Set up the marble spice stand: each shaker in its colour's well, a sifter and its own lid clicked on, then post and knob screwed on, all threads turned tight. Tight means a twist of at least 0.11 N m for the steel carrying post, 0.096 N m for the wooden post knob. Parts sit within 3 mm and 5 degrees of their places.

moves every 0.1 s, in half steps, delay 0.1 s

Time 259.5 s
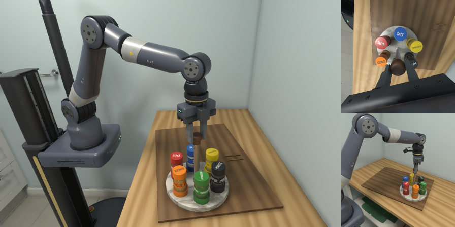C525 R515587379500600499597500525036e443502417

R496500504502618498500
R498500504502620498500
R498500504502620498500
R498500504502618498500
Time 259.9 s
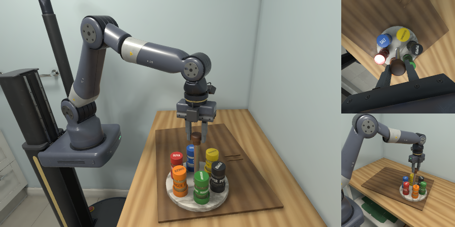C525 R515587379500600500580500440036e443502417

R498500504500618498500
R498500504500618498500
R498500502500618498500
R500500502502610498500
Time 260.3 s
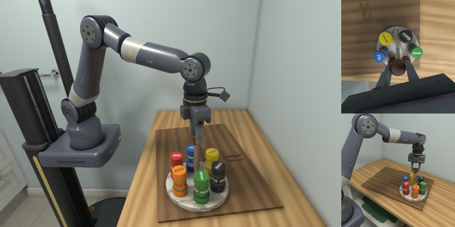C525 R514587379500600500504500400036e442502417

R500500502500570500500
R498500502500526500500
hold
hold
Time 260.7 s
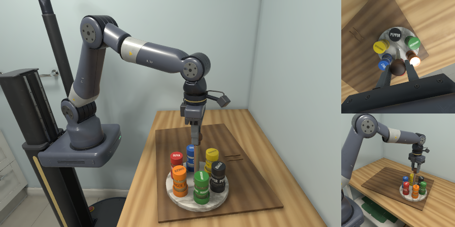C525 R514587379500600500472500404036e442502417

R500500502500450500510
R498500502500400500509
R498500502500380500500
R498498500500382500500
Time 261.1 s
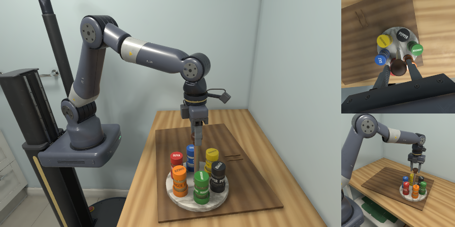C525 R514587379500600500530500405045e442502417

R498498500498380500500
R498498500498380500500
R498498500498380502500
R500498500500382502500
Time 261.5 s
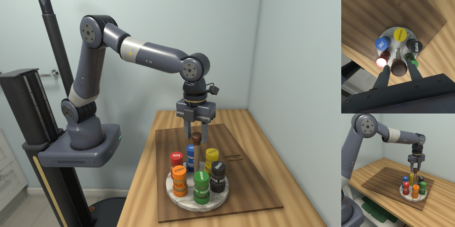C525 R514587379500600500593500464045e442502417

R500498500500380500500
R498498500500380500500
R496498500498382500500
R498500500498380500500
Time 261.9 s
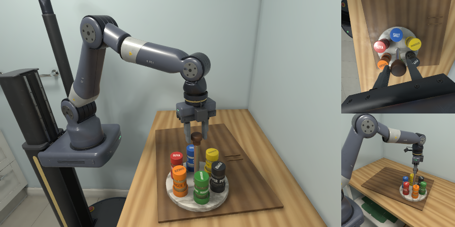C525 R515587379501600500586499550045e442502417

R498500500498382502500
R498500500498382502500
R498498502500380502500
R498498500500382500500
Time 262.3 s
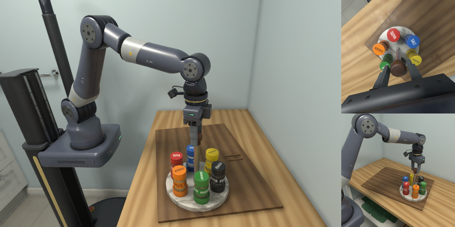C525 R515587379500600500514500599045e443502417

R498498500498382500500
R498498500498380500500
R498498502500382502500
R498500500500382502500
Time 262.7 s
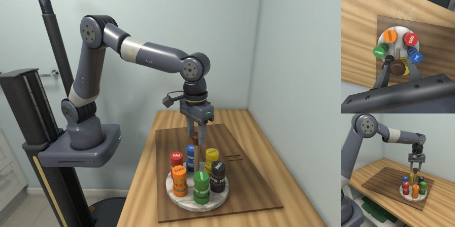C525 R514587379500600500432500573045e442502417

R498500500498382500500
R498498500498382500500
R498498500498382500500
R500500500500382500500
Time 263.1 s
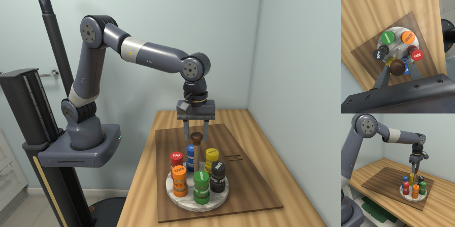C525 R515587379500600500400500493045e442502417

R498498500500380500500
R498498500498390500500
R498498502498432500500
R498500502
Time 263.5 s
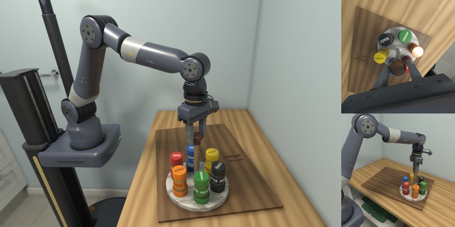C525 R515587379500600500431500428045e442502417

R498500500500496500500
hold
R498498500
R498498500500510500487
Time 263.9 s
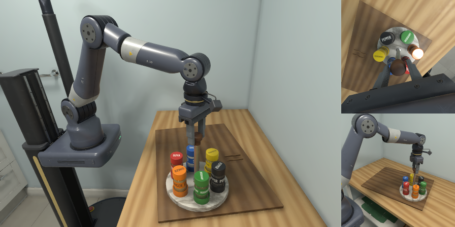C525 R515587379500600500432500426045e442502417

R498498500500550500500
R498500500502594500500
R498500500502614498500
R498500500500620498500
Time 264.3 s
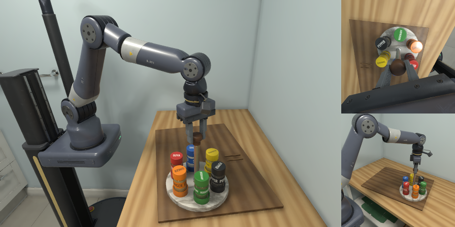C525 R515587379500600500403500475037e443502417

R498500500500622498500
R498500500502622498500
R496500500502618498500
R496500500502618498500
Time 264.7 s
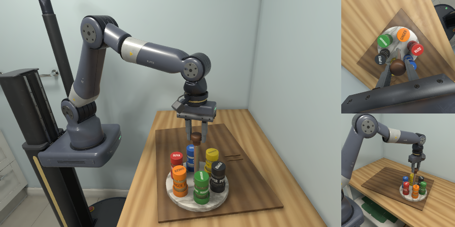C525 R515587379500600500420500560037e443502417

R496500500500620500500
R496498502500620500500
R496498502502620500500
R496498502502618498500
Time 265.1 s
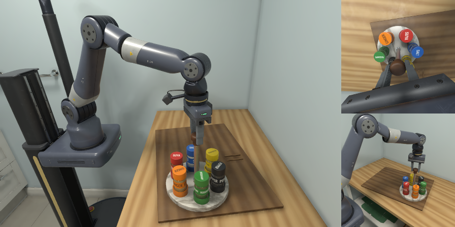C525 R515587379500600500498500600037e443502417

R496500502502618498500
R496500502502618500500
R496500504502620500500
R496500504502618498500
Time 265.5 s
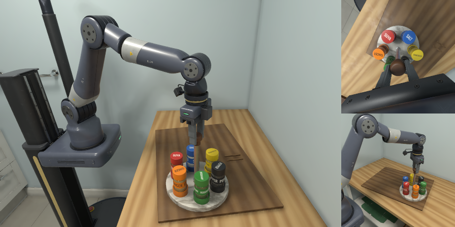C525 R515587379500600499576501565037e443502417

R496500504502620498500
R496498504504620498500
R496498504502618498500
R498498504502620498500
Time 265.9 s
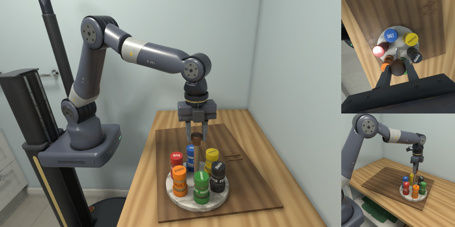C525 R515587379499600500598501480037e443503417

R498498504502618496500
R498498504500616496500
R498498502500616498500
R498498502500620498500
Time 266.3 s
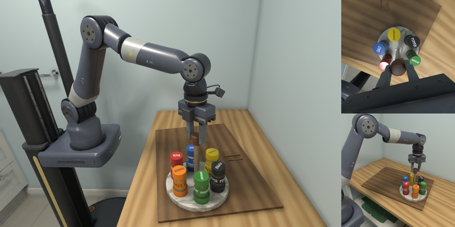C525 R515587379500600500546500411037e443502416

R498498502500618498500
R498498502500612498500
R498498502500570500500
R498498502500526500500
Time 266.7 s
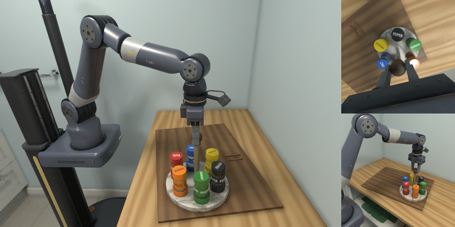C525 R515587379500600500475500403037e442502417

hold
hold
R498498502500450500510
R498498502500400500509
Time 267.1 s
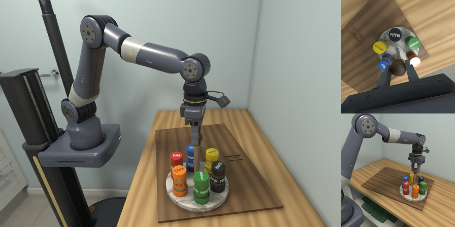C525 R515587379500600500487500401043e442502417

R498498500500382500500
R498500500498382502500
R498500500498382502500
R498500500500380500500
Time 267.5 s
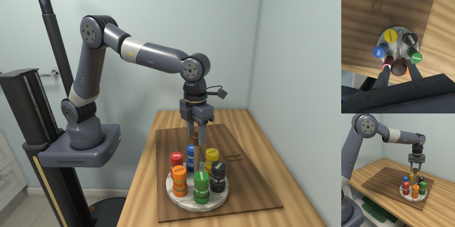C525 R515587379500600500568500427046e443502417

R498498500500380500500
R498498500498380500500
R498498500498380500500
R498498500500380502500
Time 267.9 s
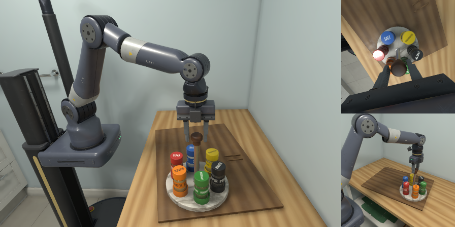C525 R514587379501600500600499508046e442502417

R498498500500382502500
R500500500498382500500
R498500500498382500500
R498498502498382502500
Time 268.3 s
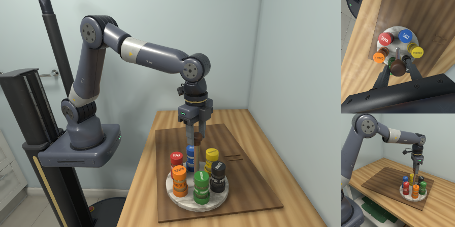C525 R515587379500600500556500583046e442502417

R498498502500380502500
R498498500500382500500
R498500498500382500500
R498500500498380500500
